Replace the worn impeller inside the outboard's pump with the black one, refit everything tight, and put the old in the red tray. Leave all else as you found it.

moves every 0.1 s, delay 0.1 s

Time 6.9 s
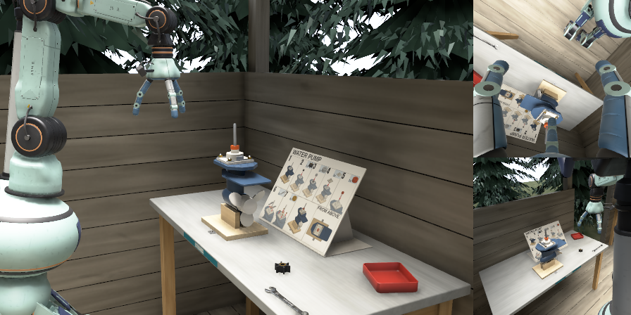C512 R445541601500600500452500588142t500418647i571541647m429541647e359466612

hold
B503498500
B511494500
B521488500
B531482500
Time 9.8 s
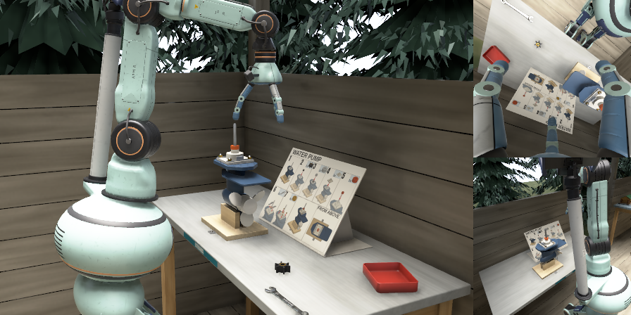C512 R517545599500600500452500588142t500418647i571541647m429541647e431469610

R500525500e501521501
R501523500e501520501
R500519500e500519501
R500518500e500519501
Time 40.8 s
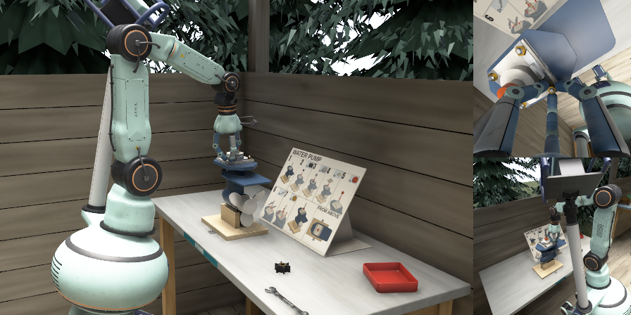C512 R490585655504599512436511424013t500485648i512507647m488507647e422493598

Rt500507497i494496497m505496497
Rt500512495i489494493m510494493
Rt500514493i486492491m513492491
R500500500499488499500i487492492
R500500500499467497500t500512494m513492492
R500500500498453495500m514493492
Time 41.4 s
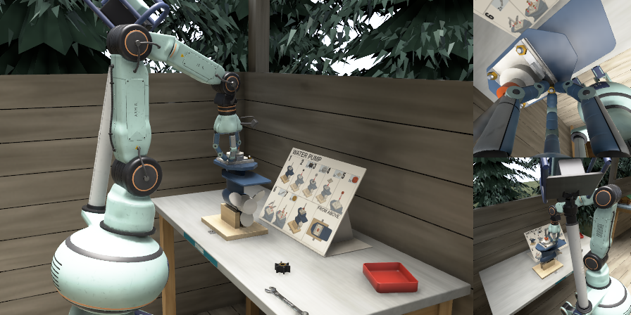C512 R490585655504599511441511420010t500487647i510507646m488506646e422493598

R500500500498449494500i488491492m515495492
R500500501499448492500i490491493m516497492
R499500499503449490500
R499500499504448490500i490489492m514496492
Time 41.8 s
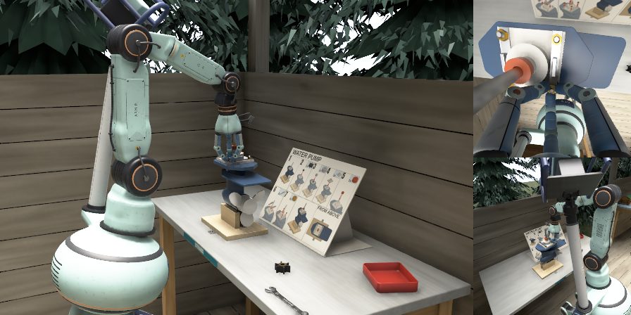C512 R490585655504599512512512401010t500488647i508510646m487504646e422493598

R500500499501448490500
R501500500496449492500i487491492m516499493
R501500501491447494500m517502493
R502499501490447494500i488489492m518505494
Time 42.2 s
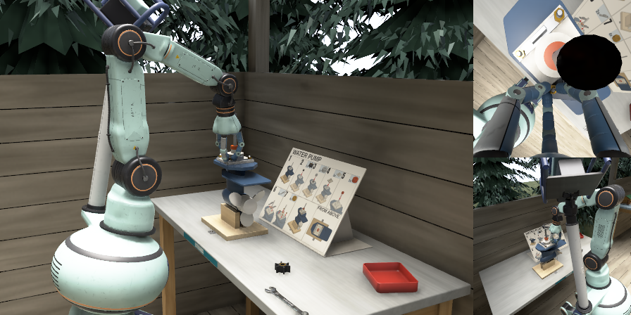C512 R490585655506598518578507438010t500489646i509510646m486498645e419493597

R502499500494449494500i489487492m517508495
R502499499497447494500m517511495
R502500499498446494500t500507496m511501495
R502501500498447494500
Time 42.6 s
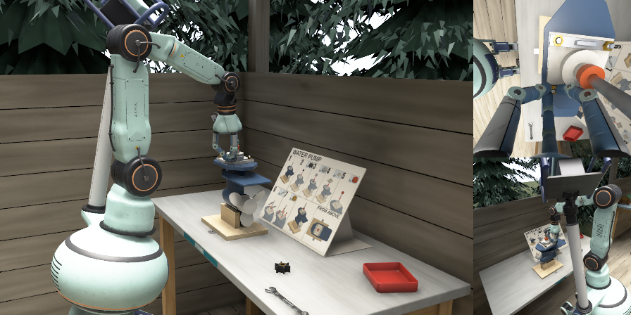C512 R489585655504599511599495513007t500490645i507512646m489497644e422493598

R501501501497448494500i494487495m510501496
R501502500497447494500t500507497i498489498m508502497
R501502500497447495500m510502496
R500502501497448495500t500509496i496488496m510501496
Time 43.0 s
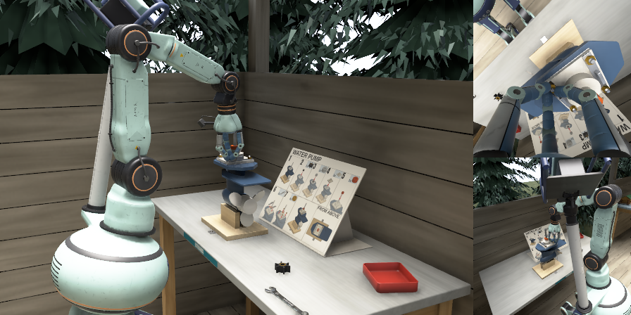C512 R490585655504599512559488580007t500489646i505510644m489497644e422493598

R500503501497447494500t500510495i494488495m511500495
R499503500498448494500
R499503500497447494500
R500503500497459496500
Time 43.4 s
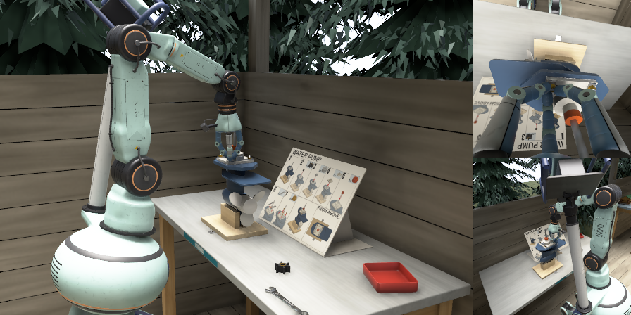C512 R490584655504599512474489596006t500489646i505510644m490496643e422493598

R500503501499479498500i495487495m510500496
hold
R499503500
hold
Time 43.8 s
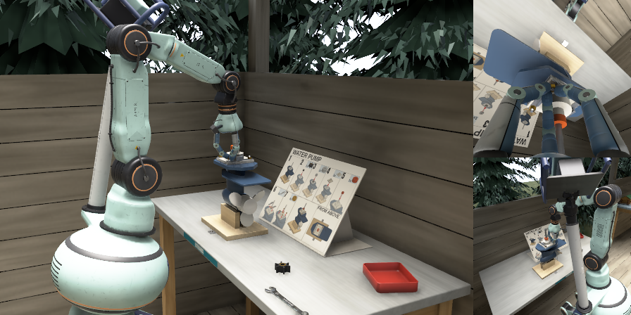C512 R490584655504599512448492585006t500489646i505510644m490496643e422493598

Rt500505497i497495498m504500498
Rt500501500i500500501m501500500
Rt500498500i502501500m498501500
Rt500496500i504502500m496503500
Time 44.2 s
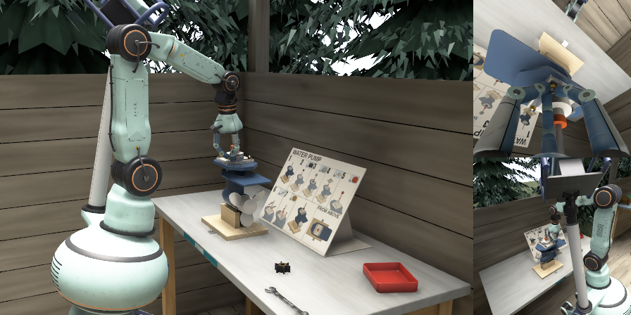C512 R490584655504599512448492585007t500488646i504510644m490495643e422493598

Ri505502500
Ri504501501
hold
hold
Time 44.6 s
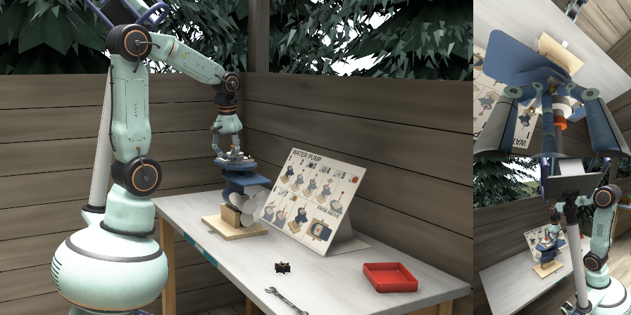C512 R490585655504599512448492585014t500485646i508512644m486498643e422493598

R500499500i499500500
R500498500
R500496500t500499500i501499500m500502501
R500493500i504498501m499506502
